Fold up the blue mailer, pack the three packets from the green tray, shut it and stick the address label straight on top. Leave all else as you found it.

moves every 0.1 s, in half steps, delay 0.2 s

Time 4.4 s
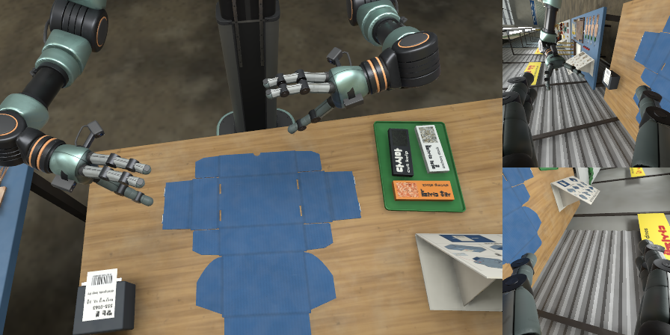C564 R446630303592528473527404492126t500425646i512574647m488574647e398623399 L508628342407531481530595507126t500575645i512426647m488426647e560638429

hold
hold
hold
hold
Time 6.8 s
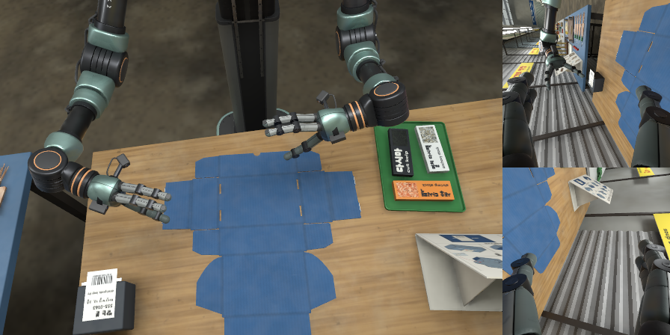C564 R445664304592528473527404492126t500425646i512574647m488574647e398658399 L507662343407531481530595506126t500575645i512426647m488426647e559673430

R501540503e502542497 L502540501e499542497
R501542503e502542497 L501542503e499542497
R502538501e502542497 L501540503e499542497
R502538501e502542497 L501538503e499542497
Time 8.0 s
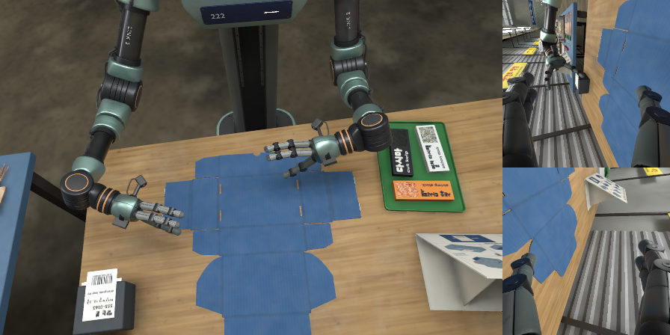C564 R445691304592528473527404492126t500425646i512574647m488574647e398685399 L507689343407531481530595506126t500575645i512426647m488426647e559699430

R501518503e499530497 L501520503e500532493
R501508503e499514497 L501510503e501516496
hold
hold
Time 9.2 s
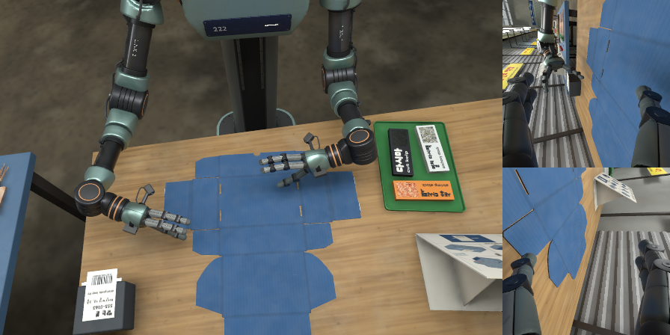C564 R446705305592527473526404492126t500425646i512574647m488574647e399692400 L502706343407531481530595506126t500575645i512426647m488426647e553707431

L501534503
L501534503
L499528502t500508497
Lt500514495
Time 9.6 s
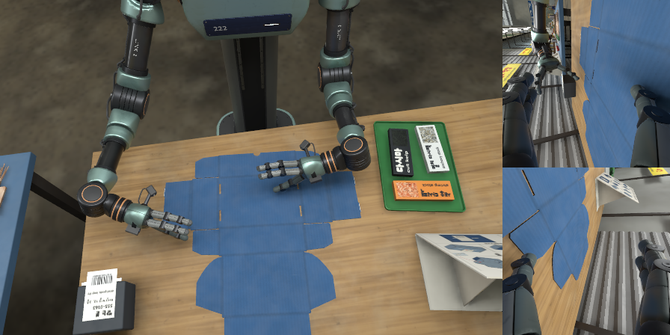C564 R446705305592528473527404492126t500425646i512574647m488574647e399692400 L502713343407531480531595505121t500564649i512426647m488426647e552707432

Lt500519493
Lt500523492
Lt500526491
Lt500528489
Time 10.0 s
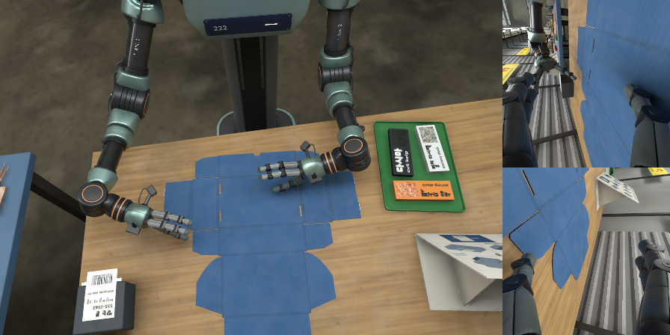C564 R446706305592528473527404492126t500425646i512574647m488574647e400692400 L502714343407532480531595506118t500561650i512426647m488426647e552708432

R497500498 Lt500529487
R496500495 Lt500531485
R498500496 Lt500533484
Lt500534483
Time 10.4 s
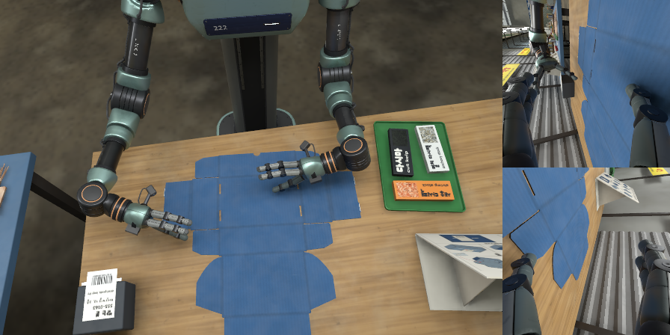C564 R445706305592528473527404492126t500425646i512574647m488574647e399692399 L502713343407531480531595506120t500564649i512426647m488426647e552708432

Lt500535481
Lt500536480
R503510499 Lt500537479
R507530500 Lt500538478
R512538501
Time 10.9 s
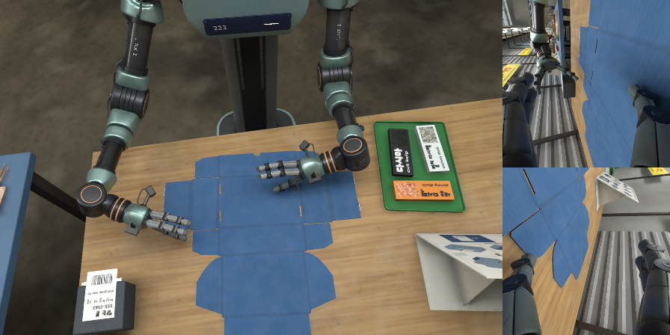C564 R445706305592528473527404492126t500425646i512574647m488574647e400692399 L502712343407531480530595505123t500566648i512426647m488426647e551707432

R519526501 L502526501t500538477
R520508499 Lt500538476
R517502499 Lt500539476
R513502499
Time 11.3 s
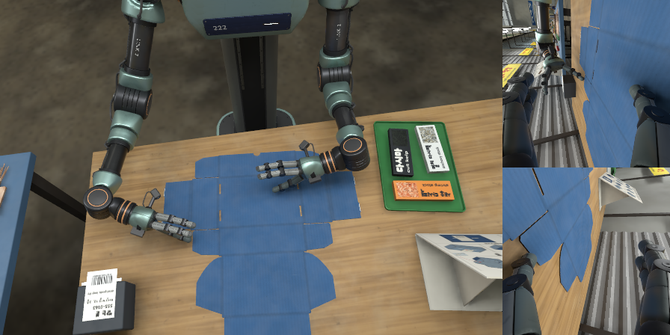C564 R448711305592527473526404493126t500426646i512574647m488574647e402693399 L502712343407531480530595505124t500567648i512426647m488426647e551707432

hold
R513498499502500501500 Lt500537477
R519486496504500508500
R528470494508500517500
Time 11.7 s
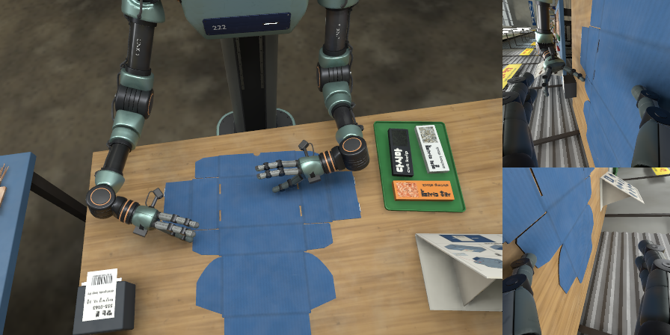C564 R449711305592529473528404493126t500425645i512574647m488574647e403694400 L501712343407530480530595505126t500570647i512426647m488426647e551707432

R536456493509500523500
R547454495511500527500t500504502
R557456495512500529500t500505502
R555464493509500526500t500507503
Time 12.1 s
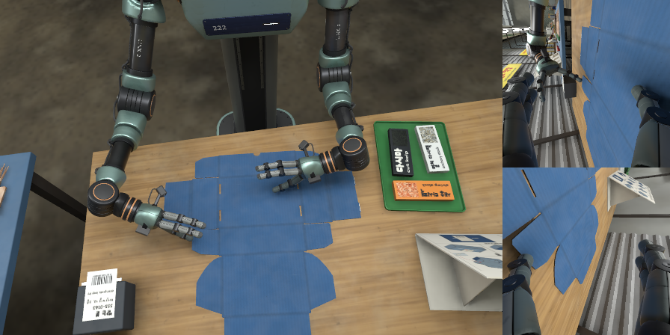C564 R453705304587543474541410489126t500421644i512574647m488574647e407693396 L501712343407530480530595505126t500569647i512426647m488426647e551708432

R536482497t500509504
Rt500509504
R507502497t500510504 Lt500536478
hold
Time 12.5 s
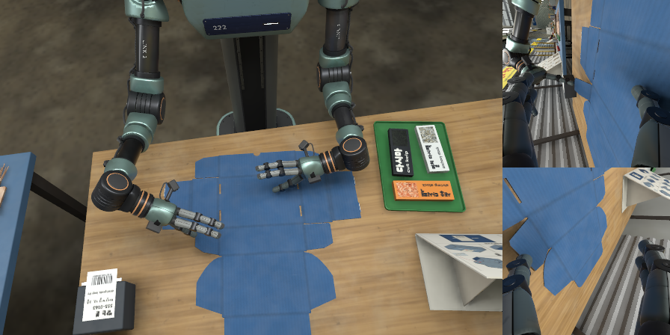C564 R460699304579557477555418485126t500421644i512574647m488574647e413691392 L501712343407530480530595505126t500569647i512426647m488426647e551707432

Rt500509503
hold
R497504498497502493500 Lt500536479
R473506497496502485500
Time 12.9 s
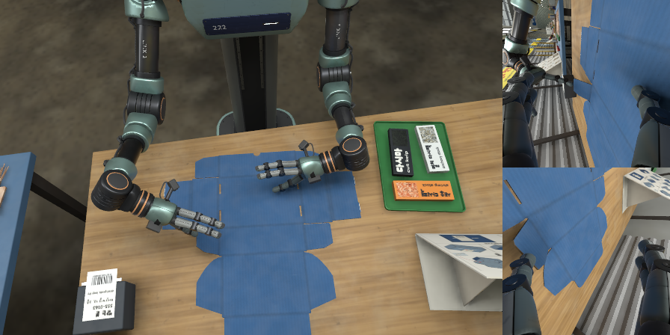C564 R460699304579557477555418484126t500425645i512574647m488574647e414691392 L501712343407530480530595505126t500569646i512426647m488426647e551707432

R448522499493500474500
R431550499491498463500t500499500
R436566503488500461500t500495499
R464552503491502467500t500494498
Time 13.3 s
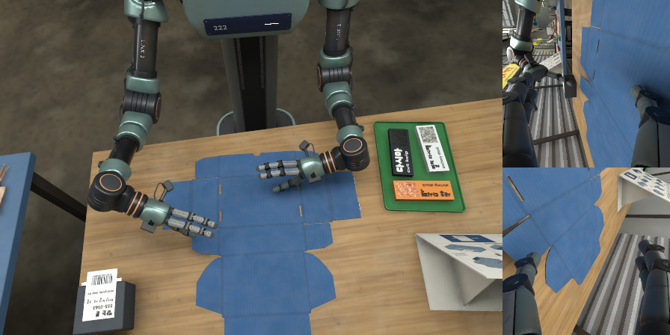C564 R454702304585547476545412487126t500431648i512574647m488574647e405692396 L502712343407530480529595505125t500569647i512426647m488426647e551708432

R501528503494502479500
R528510502
R535498502499500497500
R531486501498500499500
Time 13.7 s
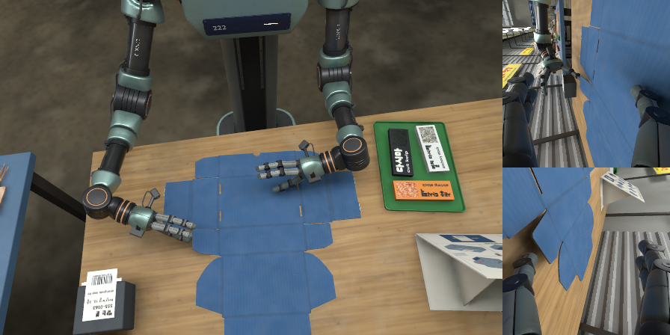C564 R448711305592528473527404492126t500425646i512574647m488574647e403693399 L501712343407530480530595505125t500569647i512426647m488426647e551708432

R526472501498500496500
R532456502
R545448501501500496500
R558456503499500494500
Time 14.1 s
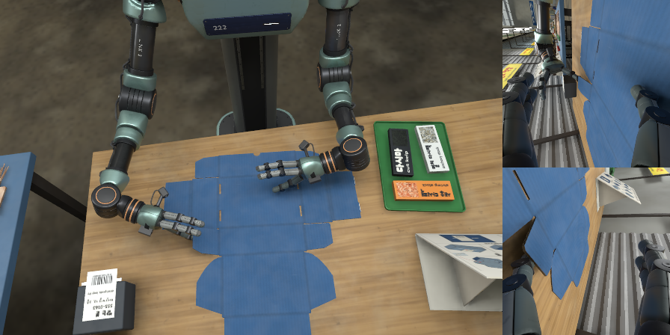C564 R454707305593526473525403493126t500424645i512574647m488574647e405695400 L501712343407530480530595505125t500569647i512426647m488426647e551708432

R567474504499500494500
R574492504499500494500t500502501
R574512504
R567532504499500497500t500503501
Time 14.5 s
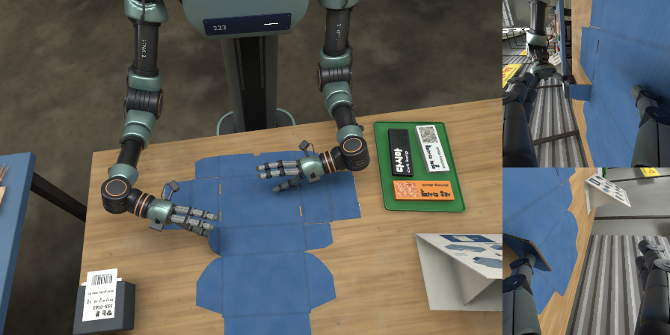C564 R466699306593523472522403494126t500423645i512574647m488574647e413697401 L501712343407530480530595505125t500569647i512426647m488426647e551708432

R555546503
R540554501
R523548498
R510536499
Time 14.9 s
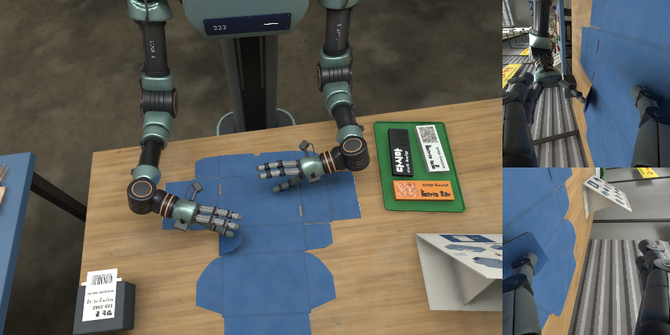C564 R479705307594521472520402494126t500426646i512574647m488574647e422699402 L501712343407530480530595505125t500569647i512426647m488426647e551708432

R503522499t500497499
R503518499t500493498
R501500498t500489497
R492472497t500487495
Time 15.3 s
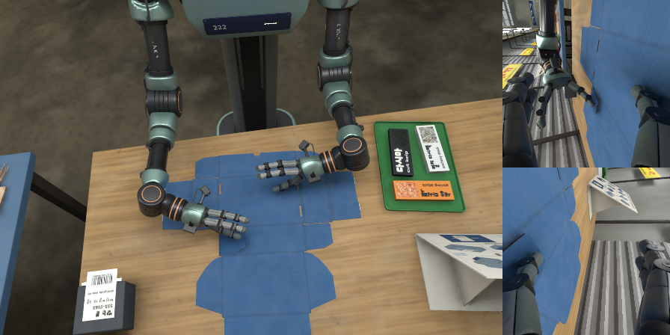C564 R480710307594521472520402495122t500434648i512574647m488574647e423699402 L501712343407530480530595505126t500569647i512426647m488426647e551707432

R473448497t500486494
R448440494t500491496
R430452494502500501500
R421476493501498503500t500502501
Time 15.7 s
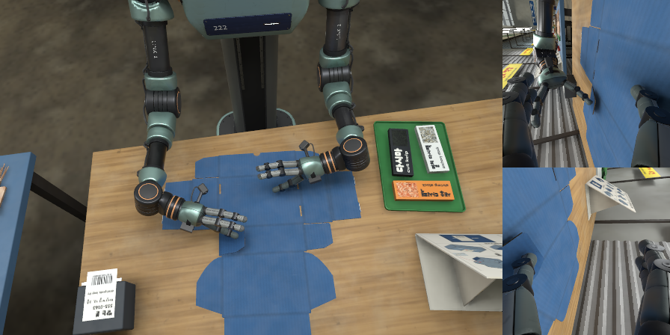C564 R477703307594521472520402494126t500422644i512574647m488574647e418699402 L501712343407530480529595505125t500569647i512426647m488426647e551708432

R422492498501498503500t500505502
R431500514502498504500t500505502
R433502535502498504500t500503501
R426500547501496506500
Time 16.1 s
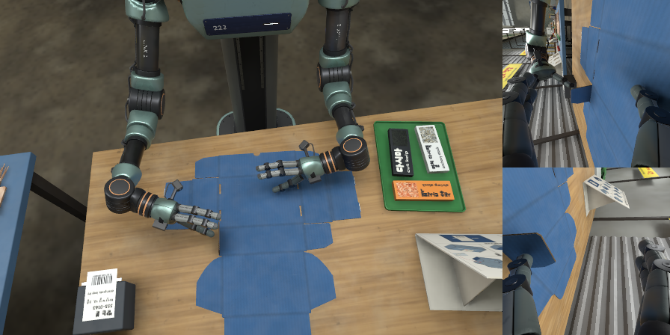C564 R461699307594523473522403494126t500423645i512574647m488574647e406696401 L501712343407530480530595505125t500569647i512426647m488426647e551708432

R416502554501494506500
R410508555501494503500
R414518553502492501500
R420524548502490501500
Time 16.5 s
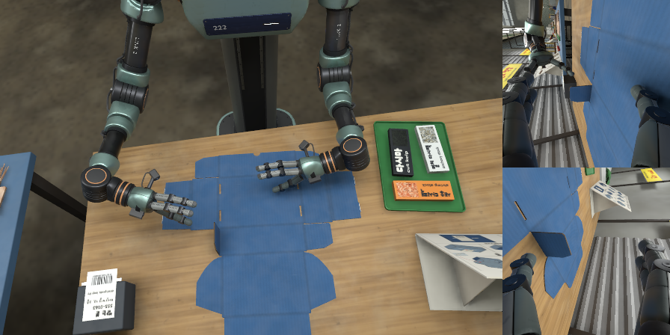C564 R444699317593527476526404493126t500425645i512574647m488574647e390694411 L501712343407530480530595505125t500569647i512426647m488426647e551708432

R425530544500488500500
R428534543500488500500 Lt500537477
R446536534500490500500
R471540522
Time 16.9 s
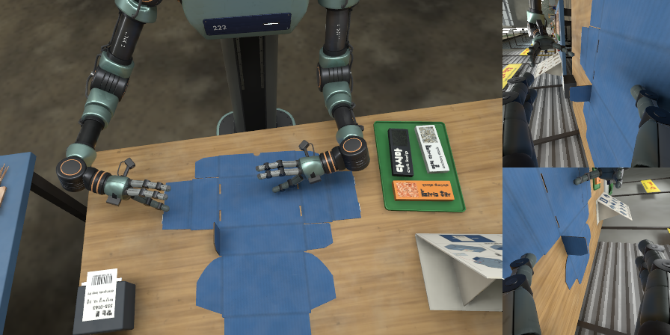C564 R428704327595527482527404495126t500425645i512574647m488574647e379689417 L501712343407530480530595505125t500569647i512426647m488426647e551708432

R500532507500496500500 Lt500536479
R516518501
R520506499 Lt500535480
R517504499
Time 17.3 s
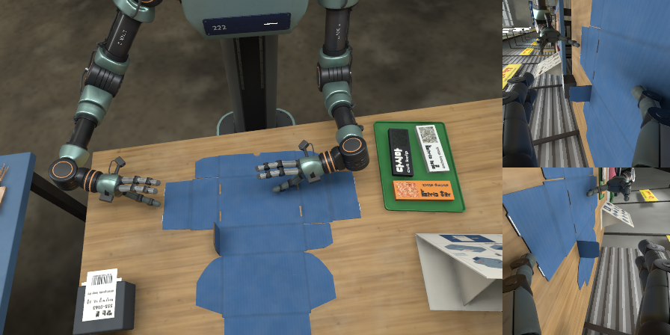C564 R422711332595527486527404497126t500425645i512574647m488574647e379689418 L501712343407530480530595505126t500570646i512426647m488426647e551707432

R514502497
hold
R509494497502500501500
R512480496502500504500t500499500
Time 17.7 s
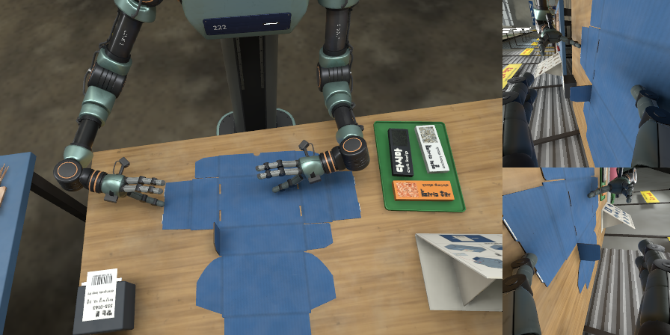C564 R425711332595528486528404497126t500425645i512574647m488574647e380690418 L501712343407530480530595505126t500569647i512426647m488426647e551707432

R518462498501500506500
R526452498502500508500
R534450499502500511500t500503502
R546452499502502511500t500505503
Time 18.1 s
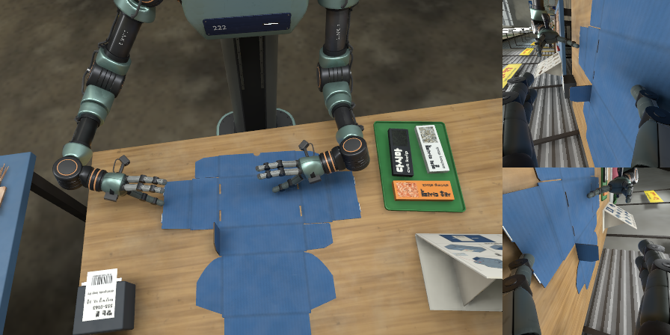C564 R427706332594532487532405496126t500421644i512574647m488574647e378689418 L501712343407530480530595505126t500569647i512426647m488426647e551708432

R556456499502500511500t500508503
R562462501502500511500t500511504
R554474498503500507500t500512505
R537490498t500512505 Lt500536478
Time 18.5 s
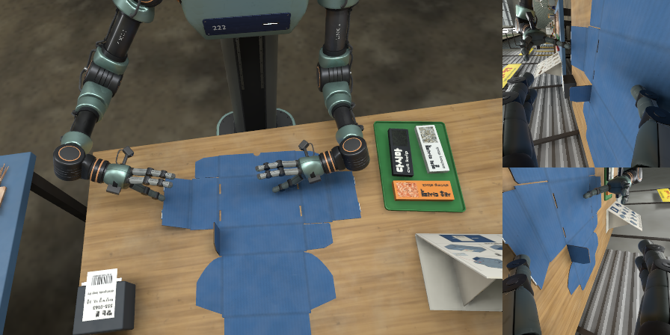C564 R434697332590542487542409495126t500418643i512574647m488574647e379689416 L501712343407531480530595505126t500569647i512426647m488426647e551707432

Rt500509503
hold
Rt500501500
Rt500495498
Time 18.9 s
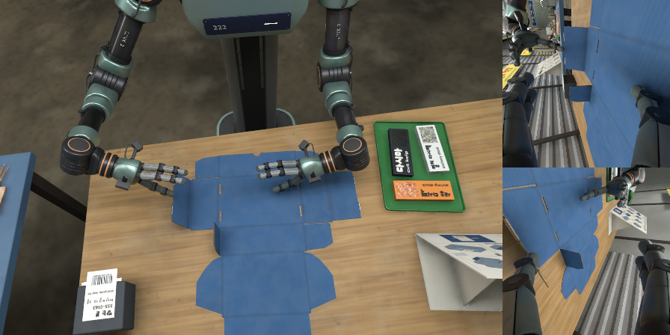C564 R440694332588545487545411494126t500431648i512574647m488574647e381690415 L501712343407530480530595505125t500568647i512426647m488426647e551708432

R502500497500500500500t500494498
Rt500495498
R505502496
hold
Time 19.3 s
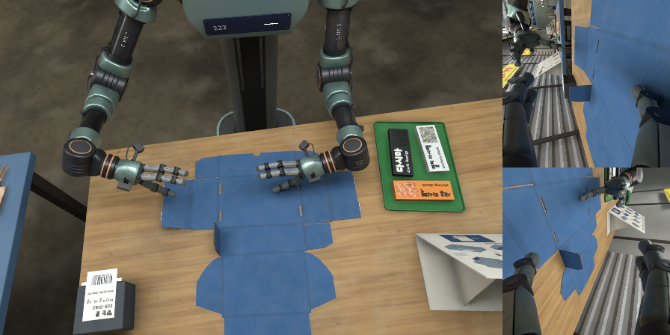C564 R440695332589544487544410494126t500427646i512574647m488574647e382690415 L501712343407530480530595505125t500569647i512426647m488426647e551708432

hold
Lt500536479
R498498499
R482490498501500496500
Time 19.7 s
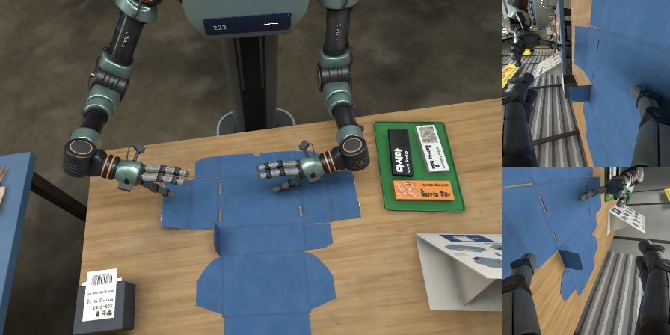C564 R440695332589544487544410494126t500425645i512574647m488574647e382691415 L501712343407530480530595505125t500569647i512426647m488426647e551708432

R465482498500502493500
R473486518498506492500
R495496547498512492500
R512504568497516491500
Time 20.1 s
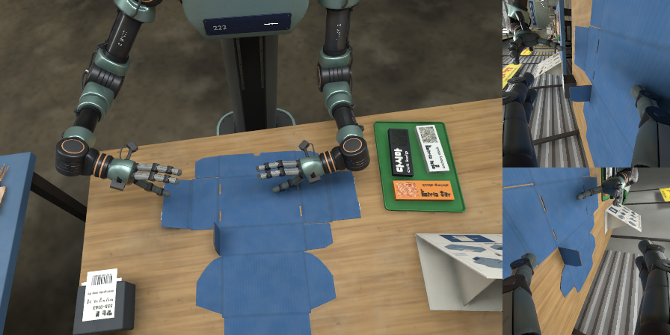C564 R435692333590541485540409494126t500425645i512574647m488574647e376687418 L501712343407530480530595505125t500569647i512426647m488426647e551707432

R514506577498518489500
R515514578498518489500 Lt500536478
R521534577498518489500
R524554569498518489500
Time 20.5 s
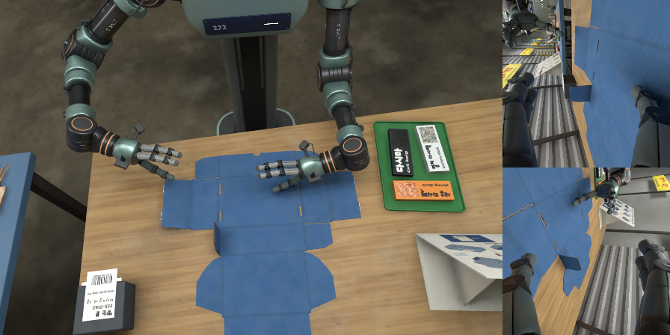C564 R438693348590534474533406491126t500425645i512574647m488574647e358672438 L501712343407530480530595505125t500569647i512426647m488426647e551707432

R522570550498514492500
R519572529499508494500 Lt500535480
R518562512499504497500
R518544505 Lt500534481
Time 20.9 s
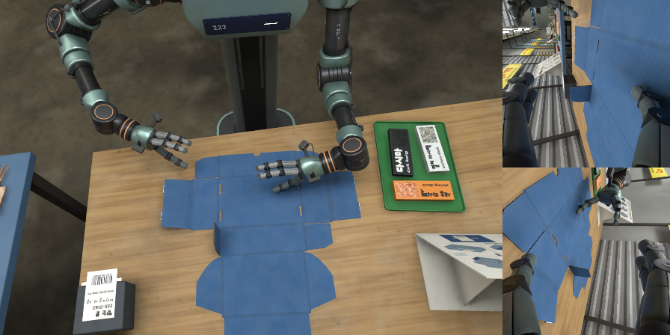C564 R442706359589528464526404490126t500425645i512574647m488574647e358671450 L501712343407530480530595505126t500569646i512426647m488426647e551708432

R517522499
R518508498
R518502498
R518502498t500499500
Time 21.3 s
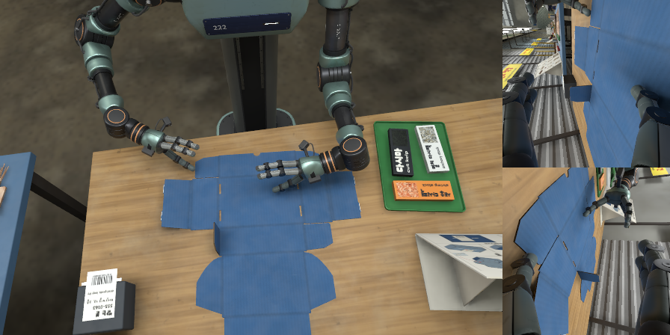C564 R444711360589528463526404490126t500426645i512574647m488574647e366680454 L501712343407530480530595505126t500569647i512426647m488426647e551707432

Rt500499500
R516500498502500497500
R521488494505500503500
R529474493509500511500
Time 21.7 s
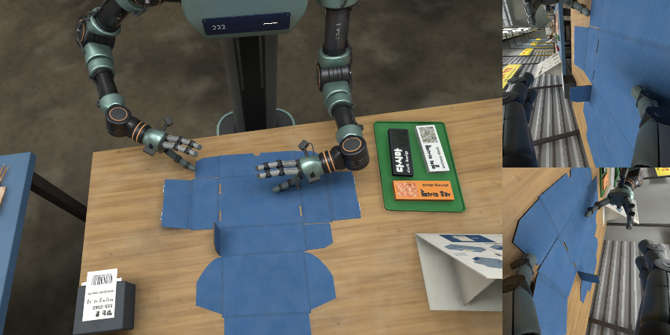C564 R445711360588530463529405490126t500425645i512574647m488574647e366681454 L501712343407531480530595505126t500569647i512426647m488426647e551707432

R537460491512500518500t500502501 Lt500534481
R545454494514500522500t500505503
R555456493515500524500t500508504
R556462492513502523500t500510505
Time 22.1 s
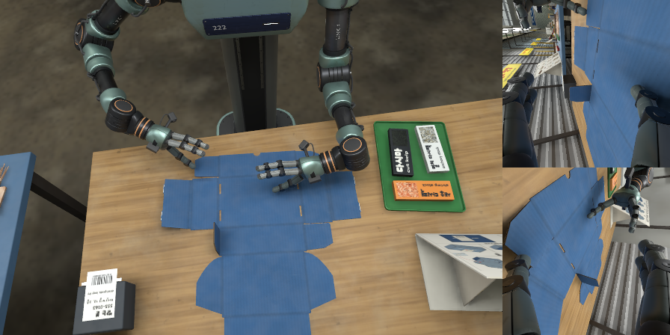C564 R451705359583545466543411485126t500417642i512574647m488574647e367683449 L501712343407531480530595505125t500568648i512426647m488426647e552708432

R542476492510504514500t500513506 Lt500535479
Rt500514506
Rt500515506 Lt500536478
Rt500515506
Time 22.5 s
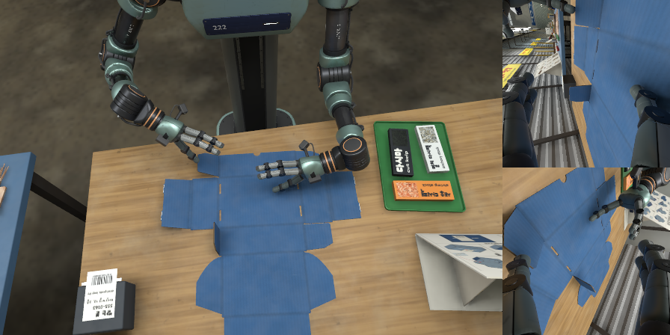C564 R457700358575558468554419479126t500419643i512574647m488574647e381695442 L501712343407531480530595505125t500568647i512426647m488426647e551707432

Rt500514505 Lt500536479
Rt500513505 Lt500535480
R506504494499500490500t500513504 Lt500534481
R484504494496500485500
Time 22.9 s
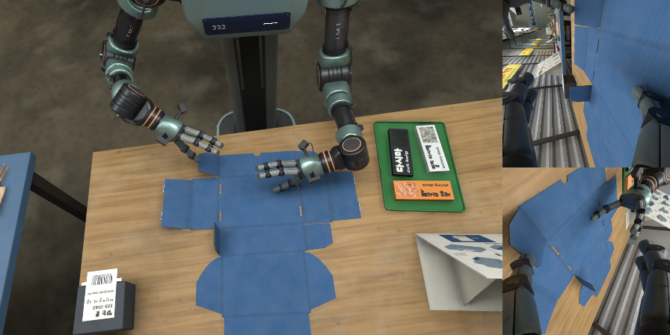C564 R457700359575559469555419478126t500424645i512574647m488574647e381695442 L501712343407531480530595505126t500570646i512426647m488426647e551707432

R465508496493500478500
R452526499490500472500t500502501 Lt500534480
R448546502488500468500t500493498
R450558500488502468500t500491497 Lt500535480
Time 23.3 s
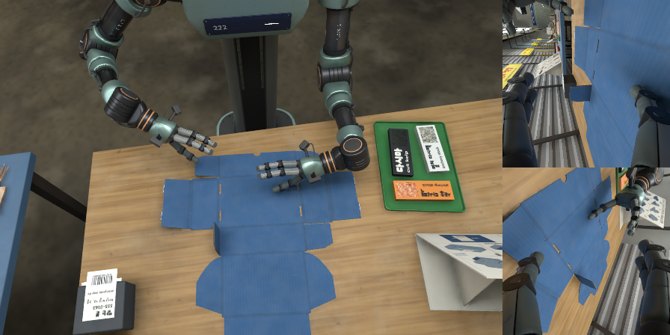C564 R451701359581549468545413482122t500435649i512574647m488574647e364679446 L502712343407530480530595505125t500568647i512426647m488426647e551708432

R471548500487502472500t500493497
R499528502490500479500
R523514501
R533502501
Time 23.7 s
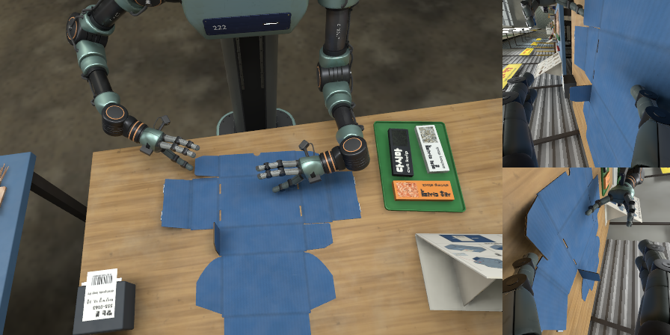C564 R444710359588529464527404489126t500426646i512574647m488574647e365679453 L501712343407530480530595505125t500568647i512426647m488426647e551708432

R532488499498494499500
R526476501499490497500 Lt500535479
R531460501501486496500
R540450501501486496500
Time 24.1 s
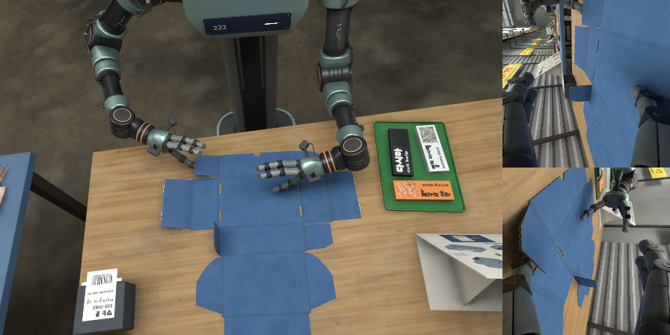C564 R450708360590526466525404491126t500425645i512574647m488574647e370685454 L501712343407530480530595505125t500568647i512426647m488426647e551708432

R555452501498486496500 Lt500535480
R565466503498486496500t500501501
R574486504499486494500
R575506502501486496500 Lt500534481
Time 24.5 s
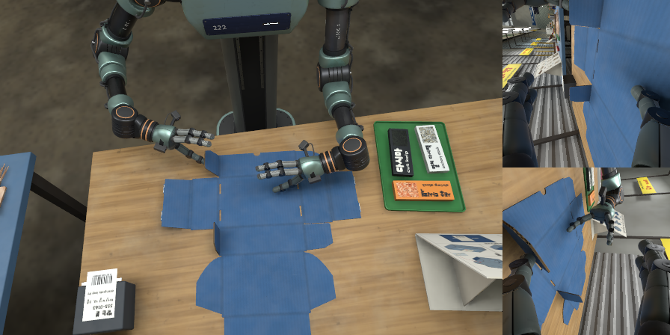C564 R460699361594523475523403495126t500423645i512574647m488574647e379694450 L501712343407531480530595505126t500569646i512426647m488426647e551708432

R569528501499486497500t500503501
R558542500501486498500
R543550500500488500500t500502501 Lt500533481
R529550500502490501500
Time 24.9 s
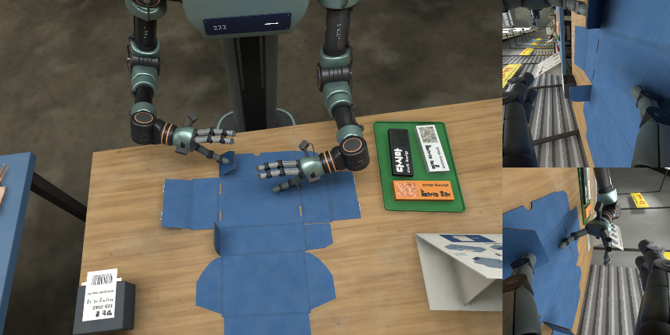C564 R474704362597521484520402497126t500426646i512574647m488574647e404706448 L501712343407530480530595505125t500568647i512426647m488426647e551708432

R514538500502494501500
R506526499t500498499 Lt500534482
Rt500492497 Lt500533483
R502508497t500488496 L504520501t500532483
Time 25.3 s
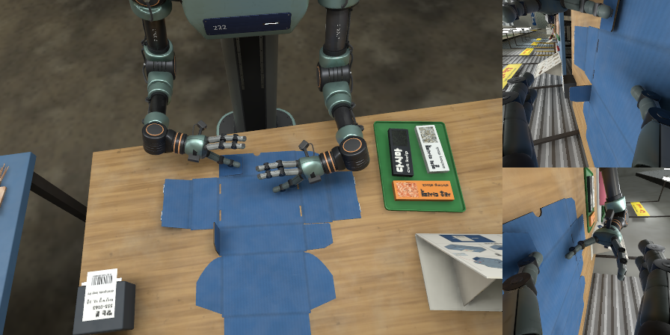C564 R477710363597521489521402498122t500435649i512574647m488574647e411708447 L501712343407530480530595505126t500569646i512426647m488426647e551707432

R495480497501504498500t500485495 L504498501
R479452496501508498500t500483493 L509470497t500532482
R455440496500512500500t500486494 L529450486502496501500
R436446498500514500500t500493496 L552448470500494500500t500519488
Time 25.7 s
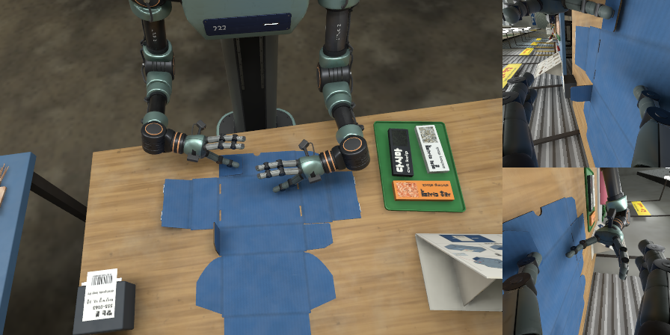C564 R475706362597521487521402497126t500424645i512574647m488574647e407707447 L502709342407531480530595506126t500581642i512426647m488426647e552708431

R426468499501516503500 L579460450499490502500t500500501
R426486492501514503500t500504502 L599476434498486503500t500482512
R454496464501502506500t500507503 L608490428499484504500t500478514
R486496435501490510500 L607494427499484504500t500483509
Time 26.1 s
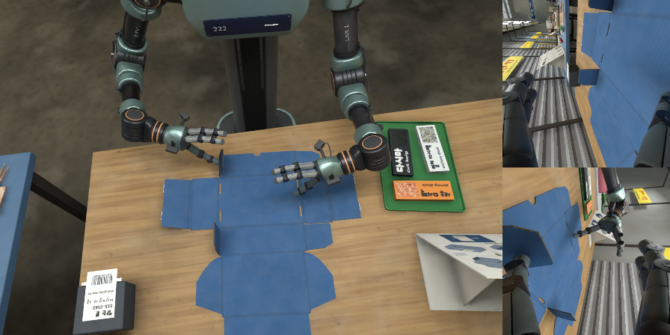C564 R461699361595524478523403494126t500418642i512574647m488574647e381695448 L517701332408530474529595508126t500593636i512426647m488426647e566703424

R513496412503484517500t500504502 L602504426499484502500t500491504
R533500407503482524500 L593514430499486502500
R557504418503482528500 L567524443499490502500
R575510435502482533500 L544526460500492500500
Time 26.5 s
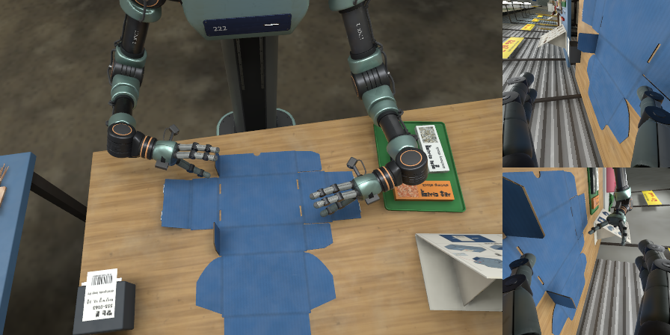C564 R462699344593534487534406495126t500425645i512574647m488574647e394701427 L538702317411528465525596511126t500575645i512426647m488426647e577695415

R584520460502484533500 L519516482
R585530480502486530500 L507504497
R580540496501490527500
R568544502500492522500 L498498503
